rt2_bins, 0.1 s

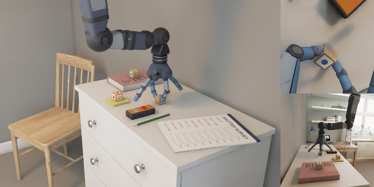R 258 148 33, 0 0 -100, -46 89 0, 30, tips 0 -23 147, 113 0 130, 0 24 147, -113 0 130. Base. Camera 69 -1095 556, 8 92 -38, 100 -9 0

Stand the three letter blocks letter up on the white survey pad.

0 128 128 133 128 128 128 228 128 128 128 127 128 129 128 128 128 129 128 129 128 128 128
